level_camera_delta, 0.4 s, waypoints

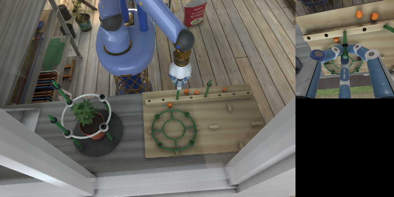R 87 728 532, 0 100 0, 81 0 -59, 9, tips 0 -11 148, 12 7 148, -11 6 148. Base. Camera 887, -6 84 54, 100 7 0

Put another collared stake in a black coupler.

R486451490500500500491t500511493i486493491m514492490 B500500500
